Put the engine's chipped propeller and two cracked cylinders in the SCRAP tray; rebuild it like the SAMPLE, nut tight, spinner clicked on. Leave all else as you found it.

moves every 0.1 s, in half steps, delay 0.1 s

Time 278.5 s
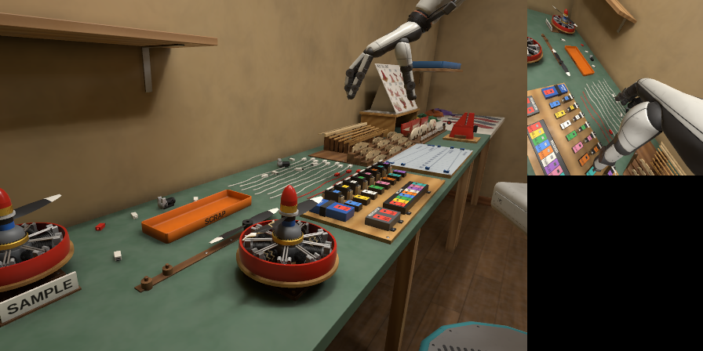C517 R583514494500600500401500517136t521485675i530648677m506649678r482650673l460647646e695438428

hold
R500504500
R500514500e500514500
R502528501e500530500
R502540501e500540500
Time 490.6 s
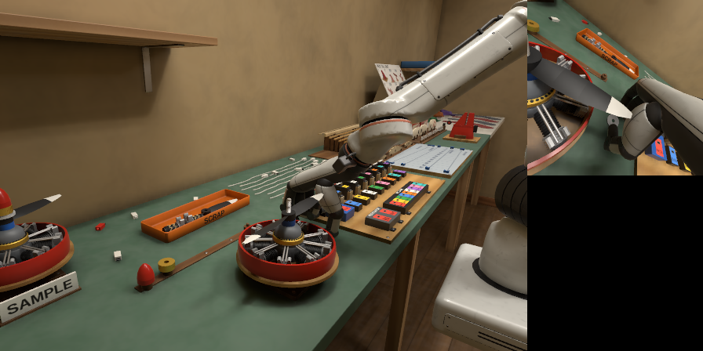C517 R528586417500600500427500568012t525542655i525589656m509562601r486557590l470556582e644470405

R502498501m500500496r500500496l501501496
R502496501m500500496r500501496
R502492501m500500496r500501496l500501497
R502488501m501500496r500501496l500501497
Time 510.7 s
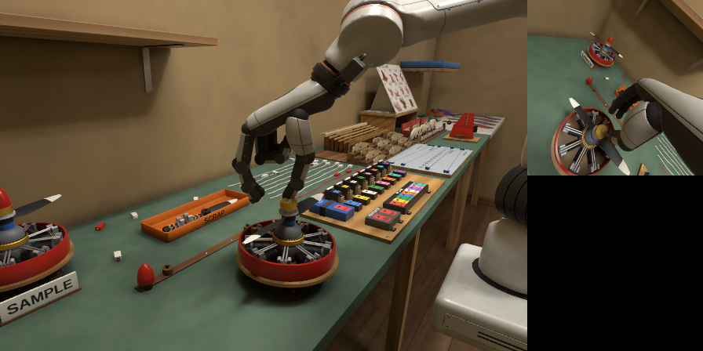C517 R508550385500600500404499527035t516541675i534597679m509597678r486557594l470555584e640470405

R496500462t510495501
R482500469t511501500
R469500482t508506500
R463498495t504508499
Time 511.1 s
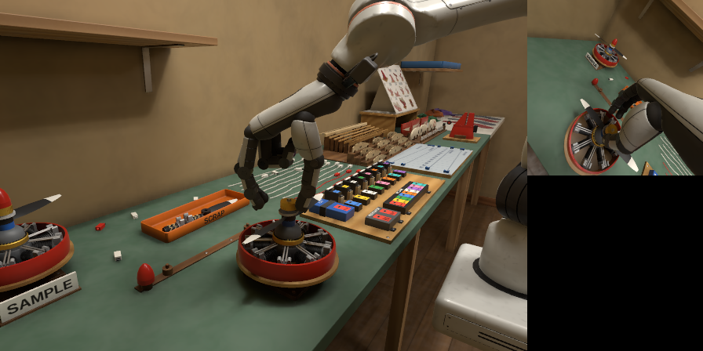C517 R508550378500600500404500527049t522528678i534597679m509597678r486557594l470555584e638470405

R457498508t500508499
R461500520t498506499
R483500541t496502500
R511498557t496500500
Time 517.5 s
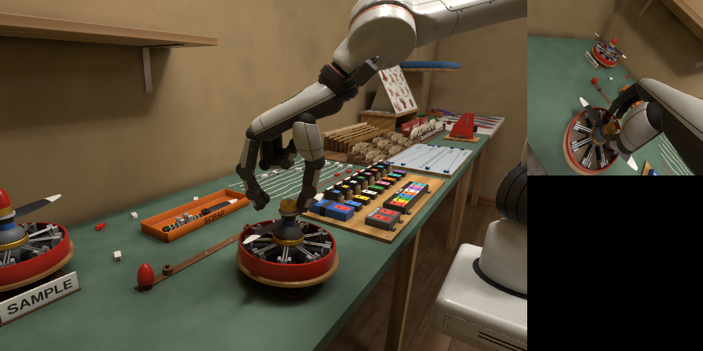C517 R509551379500600500404500527048t520528678i534598679m509597678r486557594l470555584e640470405

R463500495t505508499
R457500508t501509499
R458498521t498508499
R480498542t496504499
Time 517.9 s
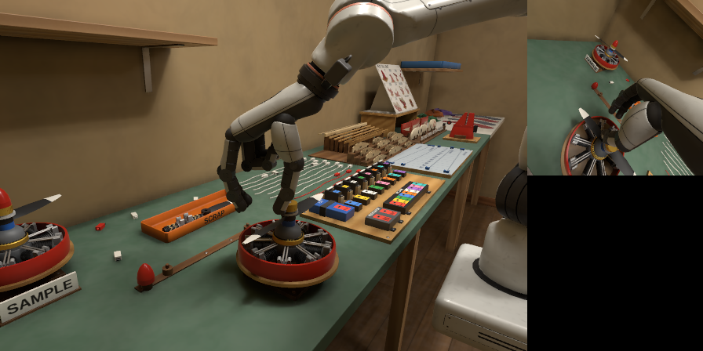C517 R500551378501600500404501527041t526536677i534598679m509597678r486557594l470555584e632470403

R511498557t496500500
R536498537t497498500
R546498506
R543498485
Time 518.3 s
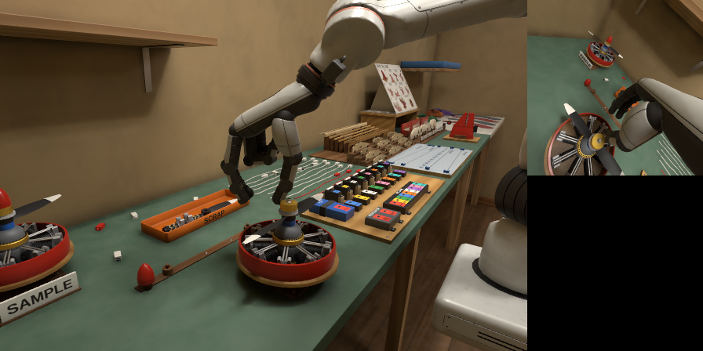C517 R503551387500600500404500527038t521538676i534598679m509597678r486557594l470555584e634470404

R537500479t501495501
R526500471t503492502
R515500465t507491502
R519500470t510496501
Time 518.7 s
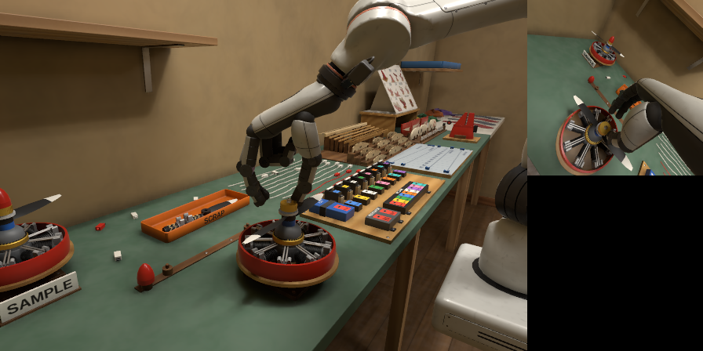C517 R509551384500600500404500527040t514537676i534598679m509597678r486557594l470555584e641470406

R528498482t510501500
R521498492t503503500
R508498498t498503500
R502500501
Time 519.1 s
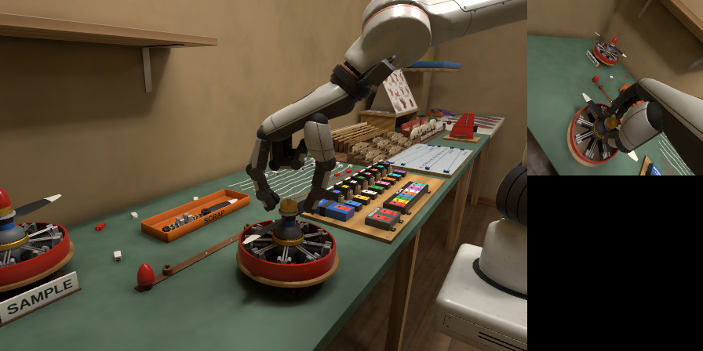C517 R514551379500600500404500527043t525533677i534598679m509597678r486557594l470555584e643470407

Rt497502500
R499498502
R485498505
R471498508
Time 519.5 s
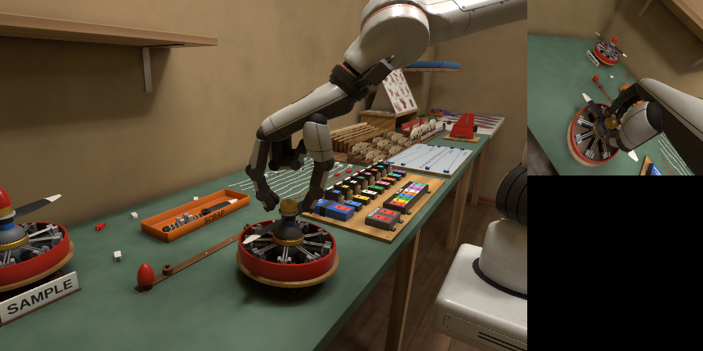C517 R513551379500600500404500527040t521536677i534597679m509597678r486557594l470555584e643470406

R471500498
R476500485t501503499
R471500486t502508499
R463500498t502510498
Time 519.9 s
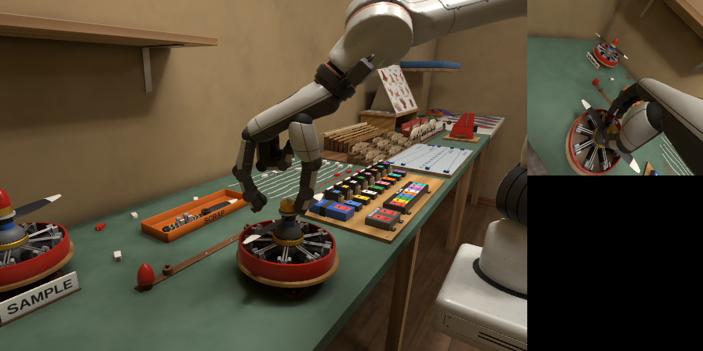C517 R507551377501600500404501527048t521528678i534597679m509597678r486557594l470555584e637470405

R456498510t500512498
R457498522t497512498
R481498545t497507498
R510498559t499499500
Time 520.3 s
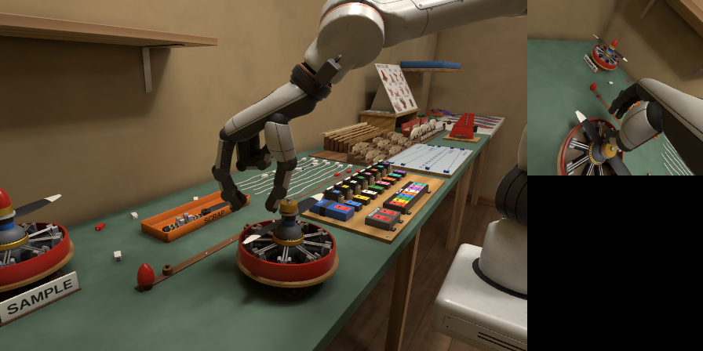C517 R499551379501600500404501528037t522539676i534598679m509597678r486557594l470555584e630470403

R535498539t500496501
R546498506t500495501
R545498486
R537498479t501495501
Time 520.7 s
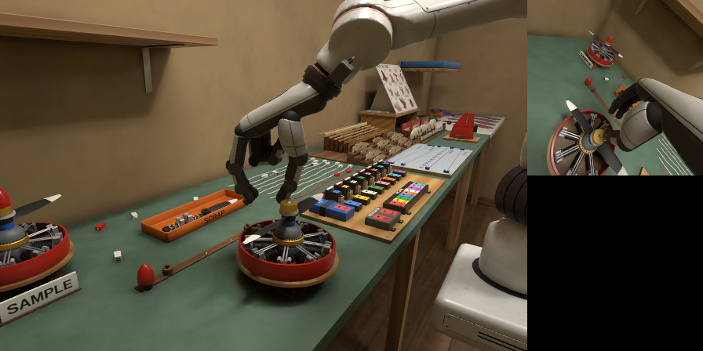C517 R504551387500600500404500527036t520540676i534598679m509597678r486557594l470555584e637470405

R526500471t503493502
R512500463t507492502
R495500463t510496501
R481500471t511501500
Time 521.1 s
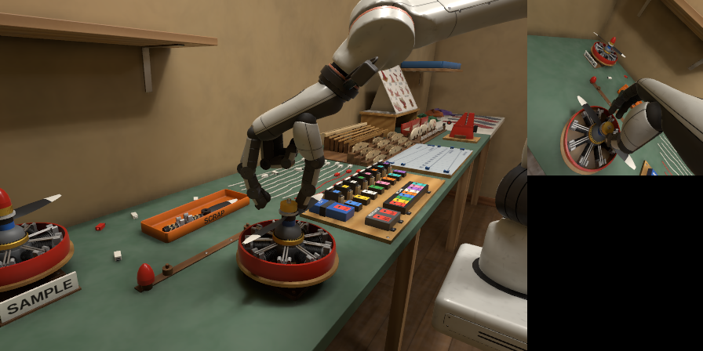C517 R510551381500600500404500527046t517530677i534597679m509597678r486557594l470555584e640470406

R470498483t508506500
R463498495t504508499
R457498508t500508499
R459500519t498507499
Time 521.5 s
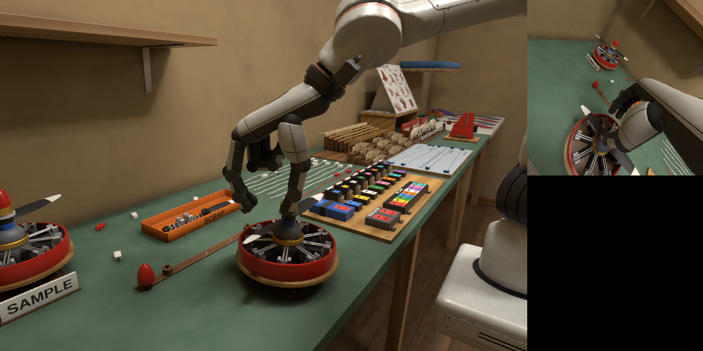C517 R503551377501600500404500527043t527533677i534598679m509597678r486557594l470555584e634470403

R483500541t496503500
R511498557t496500500
R535496539t497498500
R546498506
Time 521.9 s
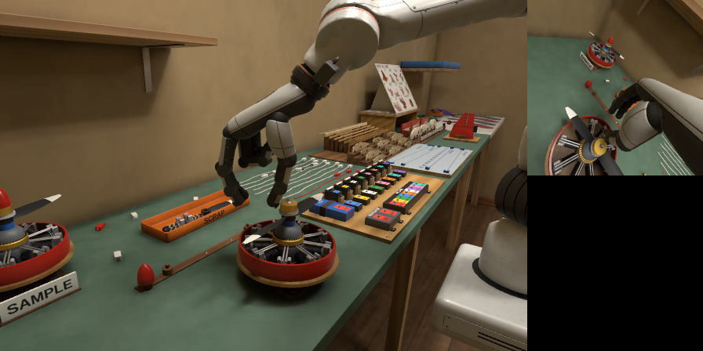C517 R501551386501600500404501527039t523537677i534598679m509597678r486557594l470555584e632470403

R544498488t499499500
R537500479t501495501
R526500471t503492502
R514500464t506491502
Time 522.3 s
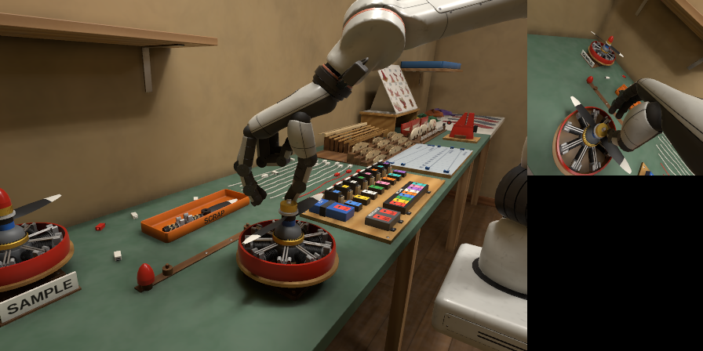C517 R508551385500600500404500527035t516541675i534598679m509597678r486557594l470555584e640470405

R496500462t510495501
R482500469t511501500
R471500482t508506500
R463500495t504508499
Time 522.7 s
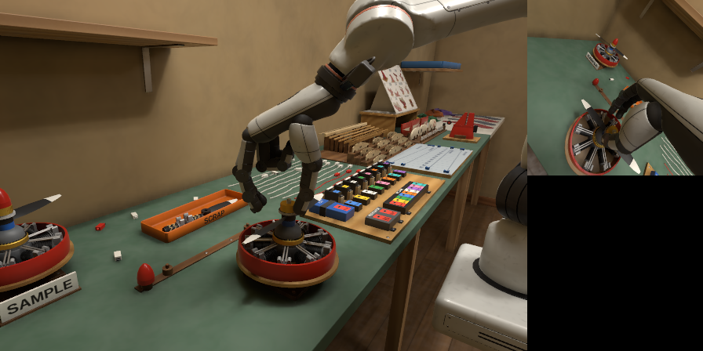C517 R507551378500600500404500527048t524528678i534597679m509597678r486557594l470555584e638470405

R455498507t500508499
R459498519t498507499
R483498541t496503500
R510498559t496500500
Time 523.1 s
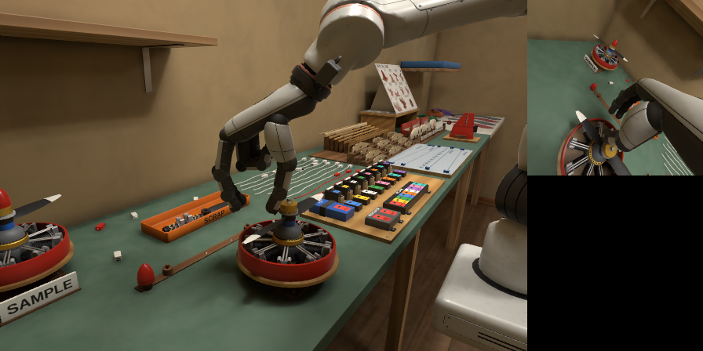C517 R499551380501600500404501527039t525537677i534598679m509597678r486557594l470555584e630470403

R535498539t497498500
R546498506
R545498486t499499500
R538500477
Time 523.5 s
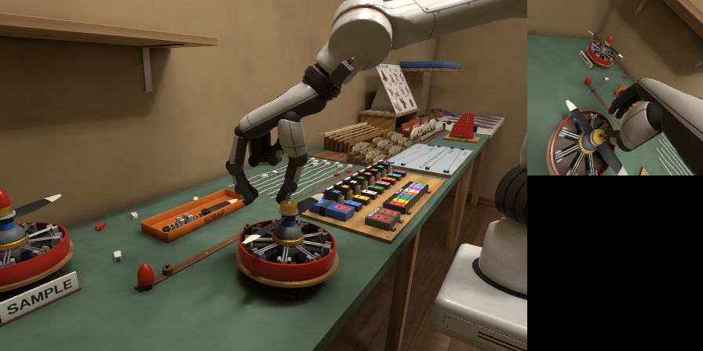C517 R505551386500600500404500527034t520542675i534597679m509597678r486557594l470555584e637470404

R527502470t503491502
R517500466t506490502
R520500468t511492502
R528500478t512497501
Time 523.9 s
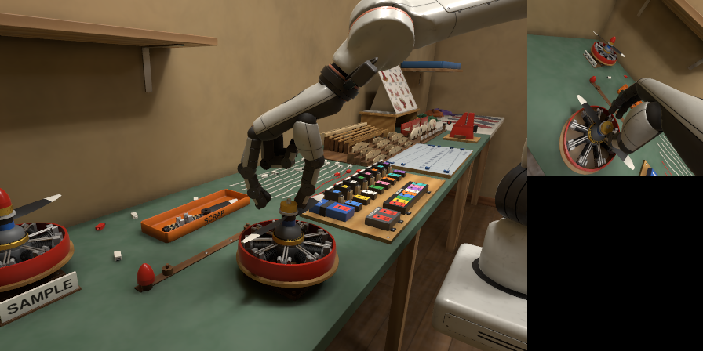C517 R510551381500600500404500527044t517532677i534598679m509597678r486557594l470555584e641470406

R523500491t505501500
Rt499503500
Rt497504499
hold
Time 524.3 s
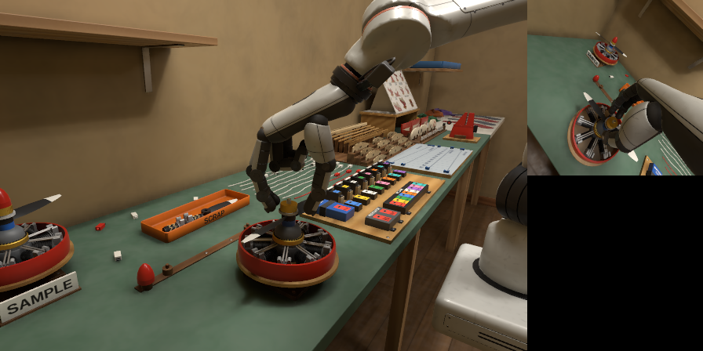C517 R514551379500600500404500527043t524533677i534598679m509597678r486557594l470555584e643470407

R502498501t498504500i500495500m500496500
R503496499500500504500t499508500i500490499m500491499
R504496498500500507500t499511500i500486499m500487499
R506496499501500506500t500512500i500494500m500495500
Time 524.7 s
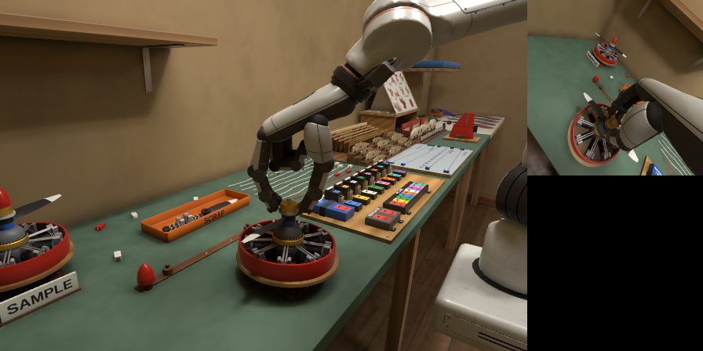C517 R514551379498600500404498527028t521541677i534590678m509590678r486557594l470555584e644470407

Rt500504500i500495500m500501500
Rt501506498i499495499m500494498
Rt502522492i497487496m500485494r500500497l500501497
Rt503529489i497484494m499482493r500500496l501501496
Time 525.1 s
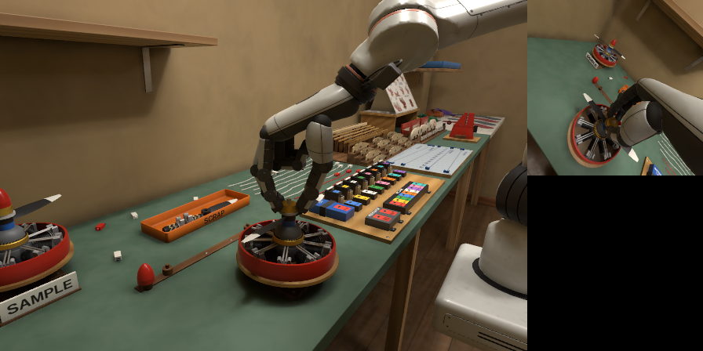C517 R514551379497600501404497527019t521547676i534585678m509589678r486557593l470556584e645470407

Rt503532487i497484493m499481491r500500496
Rt502526490i497487495m499484493r500500496l501501496
R502500501500514500500t502525491r500500496
R502500504500528500500t502526490r500501496l500501497
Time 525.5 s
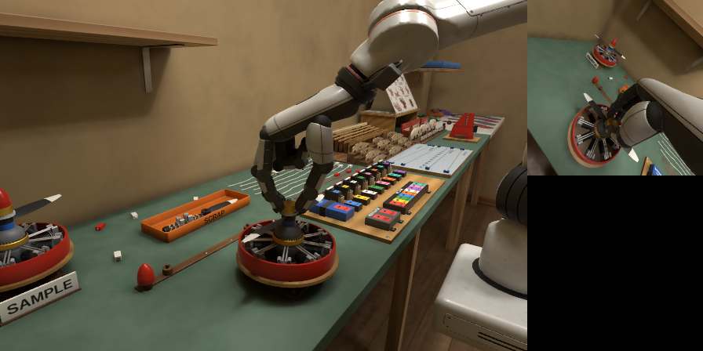C517 R514551379497600501404496529016t521548676i534584678m508587678r486557588l470557579e645470407

R502500504500536500500t504530488i497485494m500483492r500501496l500501497
R501502503500538500500t504534486i497483493m500481491r500501496l500501497
R502502501501538498500t504537484i496481492m500479490r500501496l500501497
R502500501501536498500t504538484l500501497
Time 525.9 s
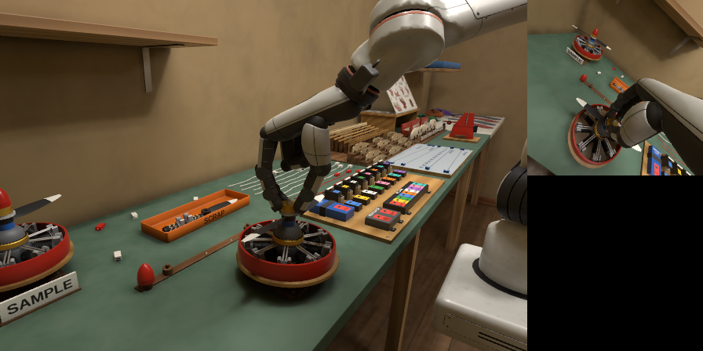C517 R514551379496600501415496553016t522548676i535583677m508587678r486558583l469558575e640470406

R502500501501536498500t504537484i496482493r499502498
R503500502501538498500
R503502502501536498500t503535485i496483493m499480491r499502499
R502502501500536500500t503534486
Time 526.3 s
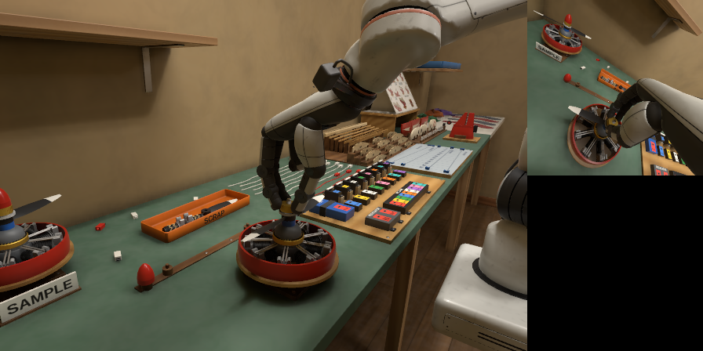C517 R513551378497600502433496574015t522549676i535583677m509587678r486560580l469559572e633470402

R502500501501538498500t503533487i496484494m499481492
R503500502499536497500
R503502502499536497500
R503502502500536500500t502531488m500482492
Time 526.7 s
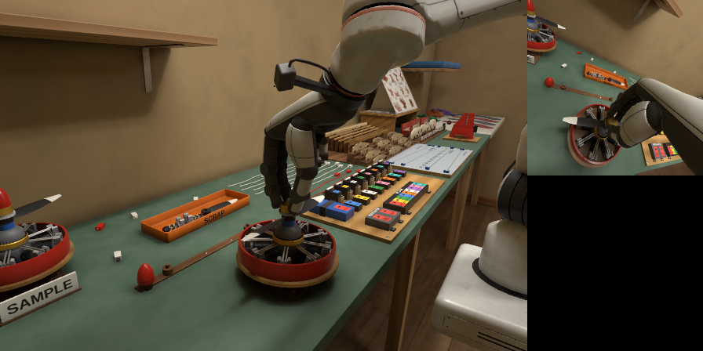C517 R513551379498600503456496590016t522549676i534584678m508587678r485561580l469559572e624471398

R503502502501524498500
Ri496484494
Rt502530488
Ri496485494
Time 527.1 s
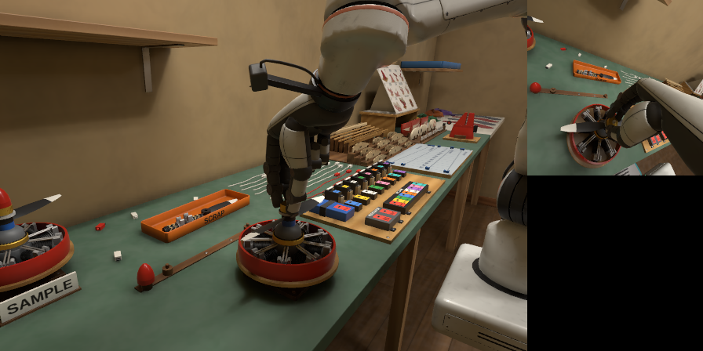C517 R513551379499600504469496595016t522548676i534584678m509587678r485561580l469559572e619472395

hold
Rt502532487i496484494
Rt501526490i497487495m499485494
Rt500510497i499495498m500494498
Rt500499500i500501500m500501500
Rt500499500i500501500
Rt500499500i500501500m500501500
Rt500498500i499502500m500502500
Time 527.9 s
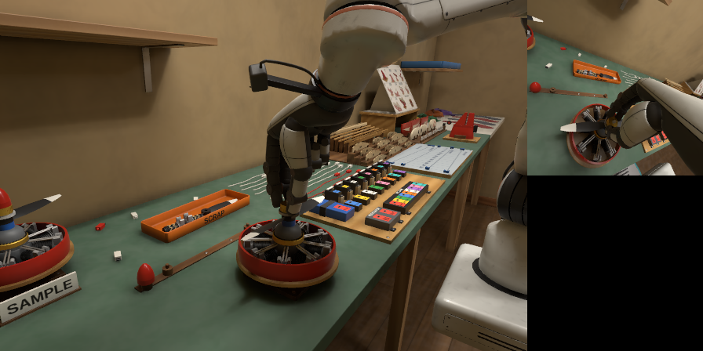C517 R513551379499600504469496595021t522546676i535586678m509589678r485561580l469559572e619472395

Rt500495500i499505500m500505500r500499501l500499501
Rt499490501i499511500m500509500r500499502l501498505
Ri499511500m500506500r500497509l500498504
Ri500505500r500500506l501498507
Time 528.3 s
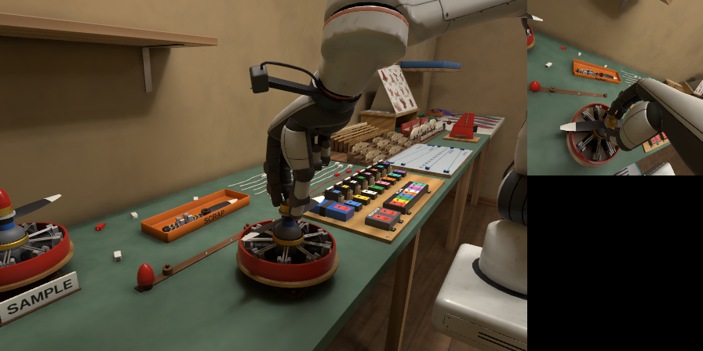C517 R514551379499600504469496595036t522538677i534595678m509597678r486559582l469558575e619472395

Rt500499500r500499504l501499505
Rr500500503l500500504
R502498501499498502500i500499500l501500502
R502498501499486502500r500500503l501500502
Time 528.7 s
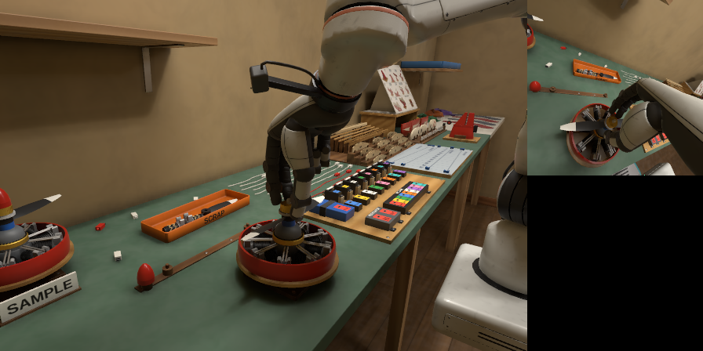C517 R513551379499600504469496595041t521536677i534598678m509598678r486558589l469556581e619472395

R502498501500472500500r500500503l501500502
R503496502500464500500r500500503l500500502
R503496502500462500500r500499502l500499502
R503498502500462500500
